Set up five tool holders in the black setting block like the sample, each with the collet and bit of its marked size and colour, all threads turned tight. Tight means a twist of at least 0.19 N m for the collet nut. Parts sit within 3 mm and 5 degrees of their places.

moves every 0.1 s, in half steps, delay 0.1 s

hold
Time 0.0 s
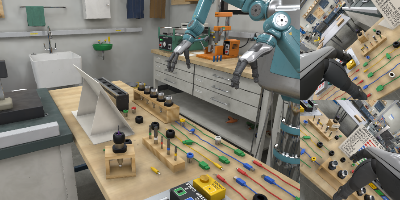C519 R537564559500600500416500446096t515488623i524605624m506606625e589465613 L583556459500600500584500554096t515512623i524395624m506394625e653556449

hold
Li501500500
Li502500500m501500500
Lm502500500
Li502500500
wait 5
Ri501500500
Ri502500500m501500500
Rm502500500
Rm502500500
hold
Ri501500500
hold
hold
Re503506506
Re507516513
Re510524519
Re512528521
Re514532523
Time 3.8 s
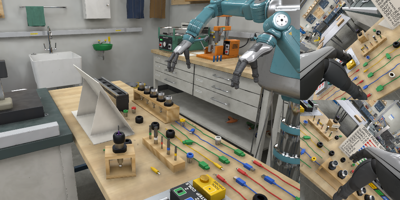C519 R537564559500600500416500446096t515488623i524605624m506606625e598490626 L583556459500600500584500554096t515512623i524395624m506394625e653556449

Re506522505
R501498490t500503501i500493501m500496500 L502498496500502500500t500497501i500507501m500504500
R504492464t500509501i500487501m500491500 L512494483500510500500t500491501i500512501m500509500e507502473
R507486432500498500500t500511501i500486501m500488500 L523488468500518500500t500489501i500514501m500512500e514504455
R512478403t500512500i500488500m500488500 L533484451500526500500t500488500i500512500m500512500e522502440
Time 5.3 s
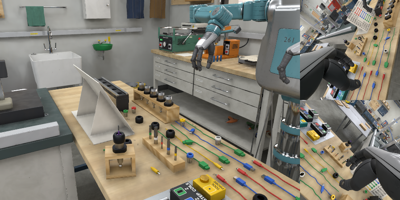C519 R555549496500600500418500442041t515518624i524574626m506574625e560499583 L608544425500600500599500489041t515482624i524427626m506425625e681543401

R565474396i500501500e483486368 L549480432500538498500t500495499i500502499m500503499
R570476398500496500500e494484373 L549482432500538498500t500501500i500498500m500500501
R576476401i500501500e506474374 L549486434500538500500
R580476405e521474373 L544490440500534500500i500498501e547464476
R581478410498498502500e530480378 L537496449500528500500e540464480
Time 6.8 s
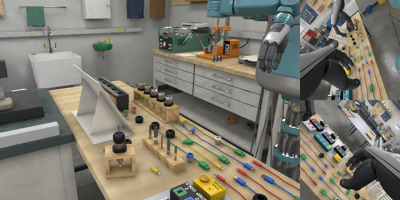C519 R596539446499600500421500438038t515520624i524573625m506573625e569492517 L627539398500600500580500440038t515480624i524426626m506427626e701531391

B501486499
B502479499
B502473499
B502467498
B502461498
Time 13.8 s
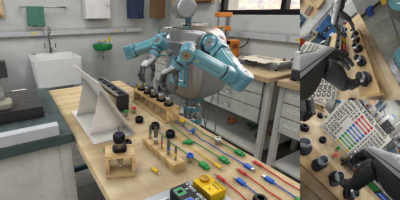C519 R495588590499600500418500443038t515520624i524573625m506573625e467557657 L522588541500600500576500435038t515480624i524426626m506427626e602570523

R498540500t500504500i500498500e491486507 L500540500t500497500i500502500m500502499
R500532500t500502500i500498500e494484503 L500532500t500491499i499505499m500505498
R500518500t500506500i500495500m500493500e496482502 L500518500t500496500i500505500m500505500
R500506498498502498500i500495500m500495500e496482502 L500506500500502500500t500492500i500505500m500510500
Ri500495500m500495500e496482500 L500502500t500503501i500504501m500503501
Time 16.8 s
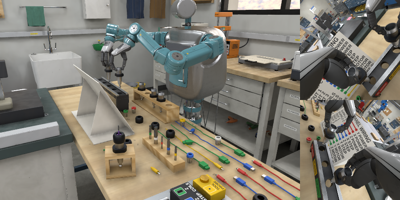C519 R433572617500600500464500407023t515528624i524566625m507565625e455538710 L455571580501600500595499533022t516472624i524434625m507435624e529555547

hold
R502496500
hold
hold
R502496500
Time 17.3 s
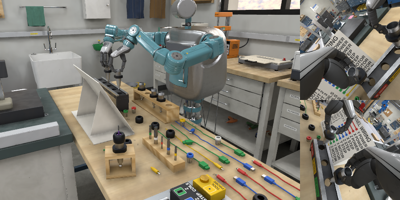C519 R433572617500600500464500407023t516528624i524566625m507565625e455538710 L454571580500600500594500533022t516472624i524434625m507435624e529555547

R504496500500498500500
hold
R502496500
hold
hold
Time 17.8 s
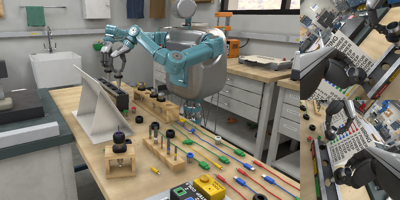C519 R434572617500600500465500406023t515528624i524566625m507565625e455538710 L454571580500600500594500533022t516472624i524434625m507435624e529555547

R500518502 L502520502500502500500
R500544502500498500500 L504544502500504502500
R500560502 L502560500
R502562500500498500500 L500562500
R502558500 L502558500
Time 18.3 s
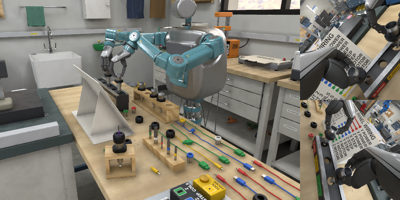C519 R433580618500600500466500406023t515528624i524566625m507565625e455542711 L455580580500600500595500531022t516472624i524434625m507435624e531561546

R502550502 L502550502
R502534500 L502534502
R500522500 L502524500
R502514500e500500500 L500514500
R502512500 L500512500
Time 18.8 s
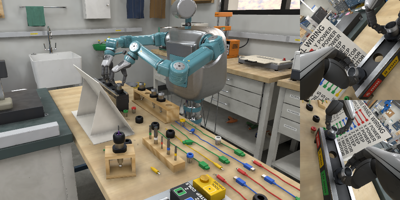C519 R433592618500600500466500406023t516528624i524566625m507565625e455548711 L455592581499600500595501531022t516472624i524434625m507435624e534568546

hold
R500500502 L502500500
hold
hold
R500502500t501519494i498490497m499490496 L500500502t501483495i499509498m499508498
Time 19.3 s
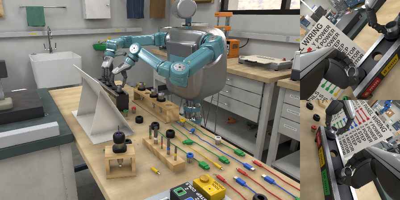C519 R433594618500600500466500406023t516528624i524566625m507565625e455548712 L455594580499600500595501532022t516472624i524434625m507435624e534569546

Rt500506499i499497499m500497499 Lt500494498i500503499m500503499
Rt500499500i500501500m500501500 Lt500501500i500499500m500499500
R500496500 L500498500m501500500
R502476500i500501500m500501500 L500478500m500500499
R506452499t500499500i500501500m500501500 L502460498t500501500i500499500m500499500e492474495
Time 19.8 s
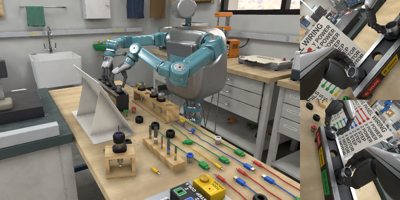C519 R433594618500600500466500406027t515526624i524567625m506567625e455548712 L455594580500600500595500532026t516474624i524432625m507433625e534569546

R529446495500504500500t500496500i500505500m500505500 L513456491t500502500i500498500m500498500
R557454490502508500500t500494500m500506500 L524468478
R590466481502510500500 L544484460t500502500m500498500
R613474475500510500500m500503500 L562500446500498498500m500498500
R625486474500512500500t500499500 L568524442
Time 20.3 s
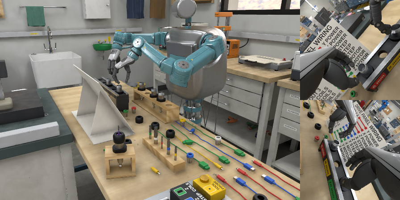C519 R451581614500600500460500408037t515521624i524572625m506573625e454542708 L463586573499600500595501532031t515476624i524430625m507431625e540566539

R627494474500512500500i499501500e493484445 L564546446
R623504474500512498500 L551568455
R615512475502512498500 L537578468500498498500
R590520481502510500500 L522574482e545526490
R559526488500506500500 L511560493e528518497
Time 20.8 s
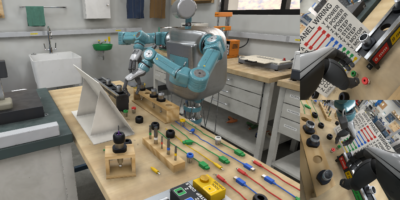C519 R480582608500600501451500413039t515520624i523573625m506573625e453540694 L475601563500600500594500533031t515476624i524430625m507430625e555573532

R529518495 L504534498
L500512500
R500500500
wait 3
R498502500
R496502500
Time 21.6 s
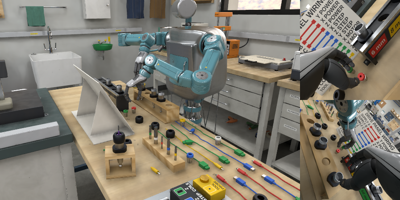C519 R485585607500600500450500414039t515520624i523573625m506573625e454542687 L476607562501600500594499533031t515476624i524430625m507430625e559576531

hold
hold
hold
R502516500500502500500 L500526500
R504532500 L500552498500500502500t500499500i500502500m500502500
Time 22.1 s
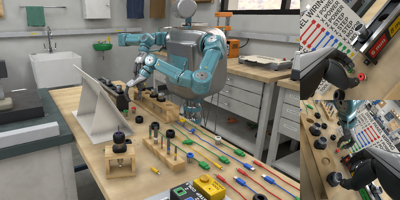C519 R485587607500600500449500414039t515520624i523573625m506573625e454542687 L476609562501600500594500533031t515476624i524430625m507430625e559576531

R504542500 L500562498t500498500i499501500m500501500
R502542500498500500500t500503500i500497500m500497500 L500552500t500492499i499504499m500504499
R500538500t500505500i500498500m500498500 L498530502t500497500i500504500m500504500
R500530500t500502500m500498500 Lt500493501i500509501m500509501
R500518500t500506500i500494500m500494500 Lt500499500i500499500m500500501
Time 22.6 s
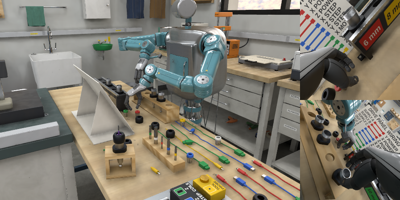C519 R485597607500600500449500414033t515524624i523571625m506571625e454549688 L476620562500600500594500533021t515471624i524435625m507435625e562581533

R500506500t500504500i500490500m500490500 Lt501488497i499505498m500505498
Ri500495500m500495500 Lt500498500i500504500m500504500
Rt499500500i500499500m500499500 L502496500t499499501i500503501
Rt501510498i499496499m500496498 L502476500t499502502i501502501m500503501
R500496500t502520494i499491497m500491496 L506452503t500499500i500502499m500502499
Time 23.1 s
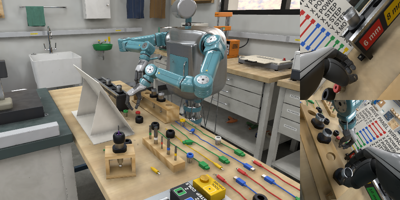C519 R485597607500600500449500414026t515526625i524566626m506566626e454550688 L476618562500600500594500533011t515467624i524440626m507441625e562580533

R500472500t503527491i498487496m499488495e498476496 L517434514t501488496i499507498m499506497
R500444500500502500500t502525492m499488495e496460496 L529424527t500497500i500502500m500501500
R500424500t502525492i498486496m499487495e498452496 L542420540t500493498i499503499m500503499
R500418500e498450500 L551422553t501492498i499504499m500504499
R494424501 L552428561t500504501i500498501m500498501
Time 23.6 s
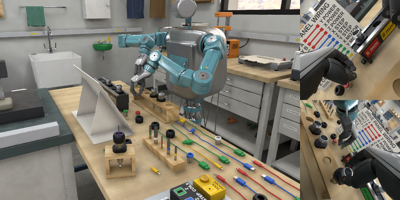C519 R485586607500600500448500415023t516528624i524565626m506565625e454543687 L483600569499600500594501533000t516459623i523444624m506445624e560576531

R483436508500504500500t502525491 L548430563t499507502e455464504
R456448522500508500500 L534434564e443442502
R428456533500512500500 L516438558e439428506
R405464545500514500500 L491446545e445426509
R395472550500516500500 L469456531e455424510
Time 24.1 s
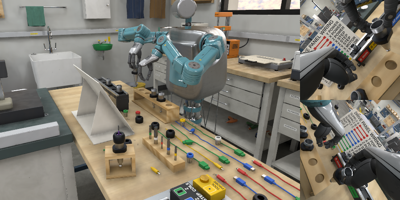C519 R474572612500600500443500418022t516528624i524565626m506565625e454535695 L492583584499600500594501533007t515464624i523442626m506442625e548564532

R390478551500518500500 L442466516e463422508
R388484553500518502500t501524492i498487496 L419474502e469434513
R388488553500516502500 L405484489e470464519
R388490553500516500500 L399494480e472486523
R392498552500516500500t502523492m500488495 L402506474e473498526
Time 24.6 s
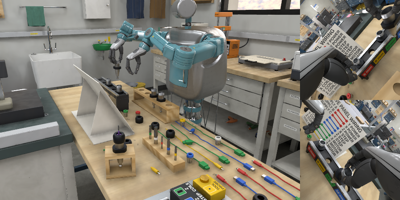C519 R442568628501600500430500429022t515528624i524565626m506565625e456536717 L470576585501600500594499533008t515465624i523442626m506442625e536547537

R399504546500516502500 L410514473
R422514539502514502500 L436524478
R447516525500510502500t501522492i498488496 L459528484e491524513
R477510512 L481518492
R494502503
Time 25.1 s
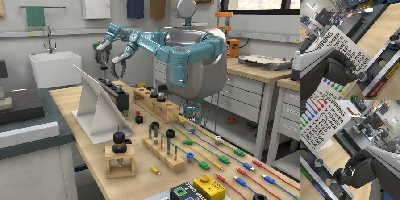C519 R423571636500600500423500436023t515528624i524565625m506565625e458538722 L455580581500600500594500533008t515465624i523442626m506442625e532550542

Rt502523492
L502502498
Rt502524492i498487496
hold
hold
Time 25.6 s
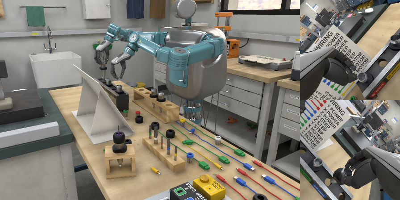C519 R423571636500600500423500436023t515528624i524565625m506565625e458539722 L455581580500600500594500533008t515465624i523442626m506442625e532550541

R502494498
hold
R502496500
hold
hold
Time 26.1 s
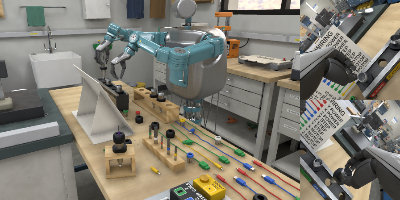C519 R423571636500600500423500436023t515528624i524565625m506565625e458538722 L455581580500600500594500533008t515465624i523442626m506442625e532550541

R507472489 L516512481t500506500i500494500m500494500
R515450473 L534524457t500511500i500489500m500488500
R532442443 L553538435t500511500i500489500m500488500
R546454416502500498500e484466422 L564546424
R556472399e485470404 L568554418m500497500
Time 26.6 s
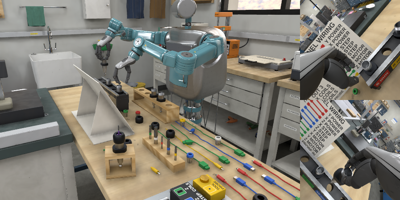C519 R429562626500600500423500436023t515528624i524565625m506565625e455533711 L465588568499600500594501533030t515475624i523431626m506430625e545555531

R561492391e492480403 L566556418
R558514397 L564558422
R551532409 L561560428
R536548437 L548558444
R521548466498498500500 L530548463
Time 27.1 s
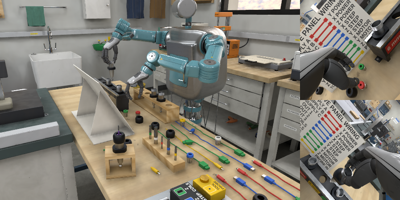C519 R443567601501600501423501437023t515528624i524565625m506565625e454533688 L481603549499600500594501533032t515476624i523430626m506429625e568561522

R509530487 L514528485
L504510496
hold
hold
hold
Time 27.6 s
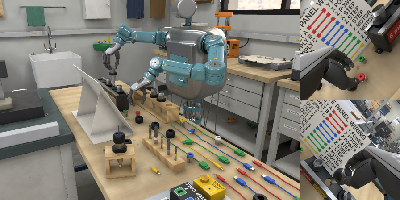C519 R444571599501600500423501436023t515528624i524565625m506565625e454535687 L482607547500600500594500533032t515476624i523430626m506429625e571562521

hold
R500498502
hold
R500496502
hold
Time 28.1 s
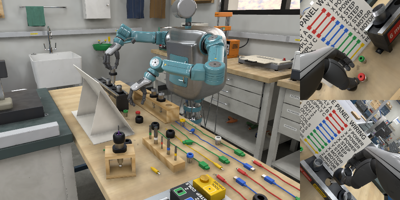C519 R444571599501600500423501436023t515528624i524565625m506565625e454535687 L482607547500600500594500533032t515476624i523430626m506429625e571562521

hold
hold
R500520498500498502500 L502516500
R500546498 L502532500
R500562498e498526502 L500544500502498498500
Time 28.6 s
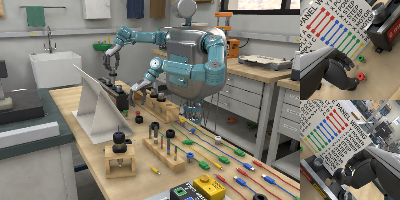C519 R444574599500600500424500435023t515528624i524565625m506565625e454536688 L482609547500600500594500533032t515476624i523430626m506429625e571562521

R500562500e498526502 L500546500t500498500i500502500m500503500e500514504
R500558500e500528502 L500540500500500500500t501496500i500503500m500502500
R502550500500498500500e500526502 L502530502t500498500
R502536500e500518500 L502518502t500494500i500506500m500506500
R500524500e500512500 Lt500496500i500506500m500510500
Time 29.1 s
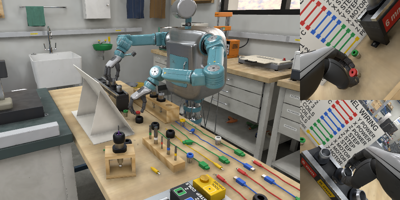C519 R444590599500600500424500435023t515528624i524565625m506565625e454544688 L483619547500600501594499534026t515473624i523433626m506432625e572566522

R500516500e502510500 Li500506499m500505500
R500514502e502508500 Lt500499500i500502500m500500499
R500506500e500502498 L500500500t501489497i500505498m500503498
Lt502479493i499509497m500508496
Lt502481494
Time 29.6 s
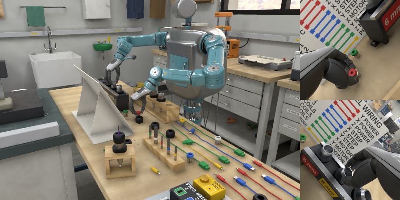C519 R444594599500600500424500435023t515528624i524565625m506565625e454546688 L483620547500600501594500534019t515471624i524437625m506436625e572567523

hold
Li498509497
Lm499508497
R500502500t502519495i498490497m500491497 L500496500500502500500
Rt501506499i499497499m500497499 L500478500500504500500
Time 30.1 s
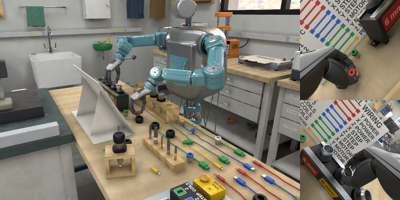C519 R444594599500600500424500435023t515528624i524565625m506565625e454546688 L483620547500600501594500533017t515470624i524438625m506437625e572567522

R500502500500502500500t500499500i500501500m500501500 L498458502500506500500
Rt500499500i500501500 L493436507500516500500
R500498500t500501500 L486422517500526500500t502482494i498510497m500508497
R500478500500498500500t500500499i500501500m500501500 L475418528500532500500t502479493i498511497m500510497
R504456500500494500500t500497500i500504500m500504500 L468422539500534500500t502477492i498512496m500511496
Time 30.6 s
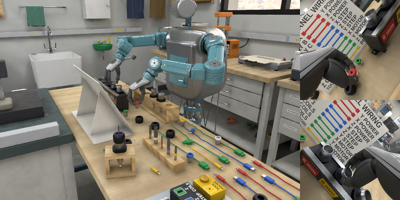C519 R444593599500600500424500435027t515525625i524567626m506567626e454546688 L480603550500600500599500516017t515469624i524437625m506437625e569560521

R522450506500480500500t500494500i500508500m500508500 L461428546500534500500t502476491i498513495e451466507
R541458512500464500500i500506500m500506500 L457434552500534500500m499511495e444466513
R566466519500448500500t500497500 L452440558500534500500i498513496
R586474523500438500500 L450446561500534500500
R596484524500434500500 L448452563500534500500
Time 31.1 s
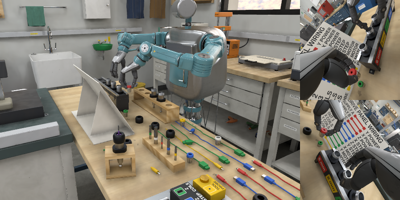C519 R455583602499600500447500415039t515520624i524574626m506574626e453542693 L469587563501600500599499488017t515469624i524438625m506437625e557553524

R600492524502434498500e499496526 L448458563502534502500
R598502526502434498500e500498520 L450470559502530502500
R592510523500436498500 L457482552500526500500
R570520519500448498500 L470496539500520500500
R545526512500464498500 L481508526500514502500
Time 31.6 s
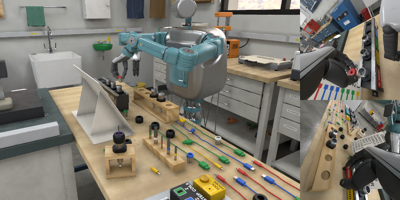C519 R480582608499600500503500400039t515520624i524574626m506574625e453542700 L457579578501600500592500461016t515469624i524438626m506437625e540549534

R524520504500480498500 L491510511
hold
L500500500500500500500
hold
L500502500
L500512500
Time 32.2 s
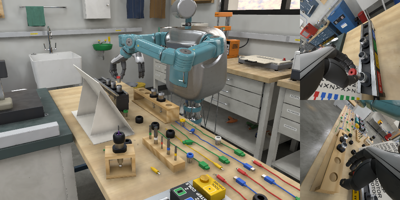C519 R484585609500600500516500401039t515520624i524574626m506574625e454545700 L455581580500600500590500457016t515469624i524438626m506437625e538550536

L500526502
L500528502
L500524500
L500522498
L500522500
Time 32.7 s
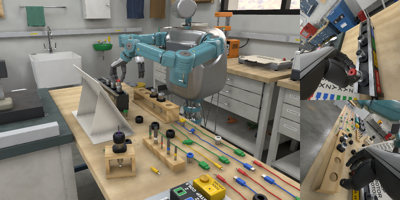C519 R484585609500600500516500401039t515520624i524574626m506574625e454545700 L455586581500600500590500457016t515469624i524438626m506437625e538553536

L500520500
L500518500
L500510500
hold
hold
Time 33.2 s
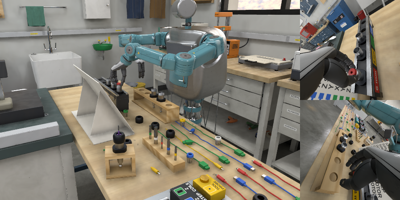C519 R484585609500600500516500401039t515520624i524574626m506574625e454545700 L455590581499600500590501457016t515469624i524438626m505438624e539555536

Lt501488496i499507498m500505498
Lt500499500i500500501m500500501
Lt500501500i500499500m500499500
L500502498
L502482498i500499499m500498500
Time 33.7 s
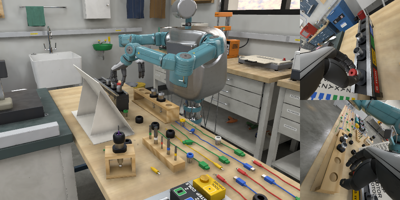C519 R484585609500600500516500401039t515520624i524574626m506574625e454545700 L455590581499600500590501457020t515472624i524437626m505437624e539555536

L507458495t500500499i500498500m500498501e499470494
L524450482500498498500t500505500i500492500m500493501
L548460467500496498500i500493500m501494501
L574476447500496500500
L591488433500496500500i500499500
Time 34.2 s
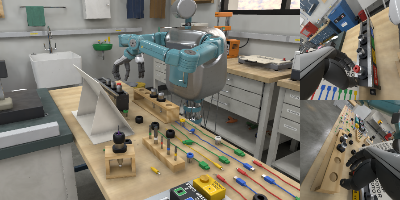C519 R484585609500600500516500401039t515520624i524574626m506574625e454545700 L464581574500600500591500459031t515476624i524429626m506430626e547550529

L602502428500494498500
R502500498 L604510426500494498500
R510496485 L604516426500494498500
R517494468502500500500 L604520426500494498500e625494472
R527490450 L604524428500494498500e628488483
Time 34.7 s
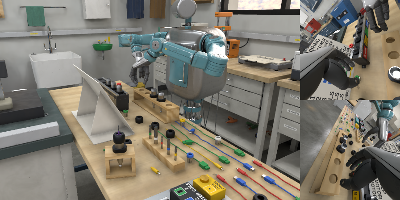C519 R486585606500600500516500401039t515520624i524574626m506574625e453544696 L491583554500600500593500464032t515476624i524429626m506430626e578551517

R534490439 L602530428500494498500e629484495
R541490430 L600532427500496498500
R543490426 L600534427500496498500
R543492426500498500500 L599538429500494498500
R541496428e526490420 L597542431500494498500
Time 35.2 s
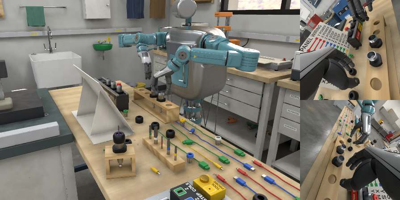C519 R496582587500600501516501401039t515520624i524574626m506574625e457542674 L518592535500600500595499469032t515476624i524429626m506430626e611545520

R537502435e525492434 L593548435500494498500
R532508445498500500500 L586554438500494500500
R522514462 L565554452500496500500
R512516477 L541550468500496500500
R503512490 L519532486
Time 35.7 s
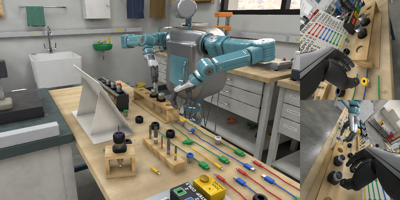C519 R504585575500600501517501401039t515520624i524574626m506574625e462542661 L537605521500600500596500473032t515476624i524429626m506430626e626537527

hold
hold
hold
R500518500 L500516502
R500534500 L500534502
R500542500498500500500 L500544502
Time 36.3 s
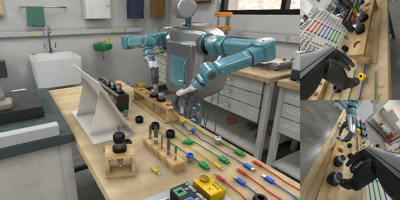C519 R504586574500600500517500401039t515520624i524574626m506574625e462543661 L538608521501600500596499473032t515476624i524429626m506430626e626537527

R500542500t500503500i500497500m500497500 L500546500t500498500i500503499m500502499
R502540502t500505499m500498499 L500542500t500497499
R500532500t500503500m500498500 L500532500t500498500i500503500m500503500
R500518500500502500500t500507500i500494500m500494500 L500518500t500494500i500507500m500507500
R500506500t500509501i500494500m500490501 L500506500500502500500t500493501i500507501m500507501
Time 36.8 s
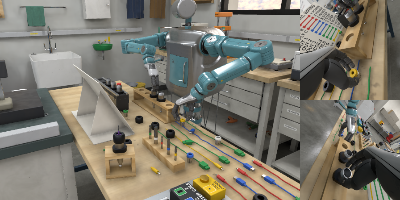C519 R504597574500600500517500401032t515524624i524571626m506571625e463550661 L538619521501600500596499473027t515474624i524432625m506432625e623541525

Rt500503500i500494500m500495500 Lt500493499i499504499m500503499
Ri500498499m500499499 L500500500500500500500t501485496i498505498m500505497
Rt501511497i499494498m500495497 Lt502477491i498509496m499509495
R500496500t502521494i499490497m500491496 L500494500m499510495
R500472500t503527490i498487496m500488495 L500470502t502477492i498513496m499513495
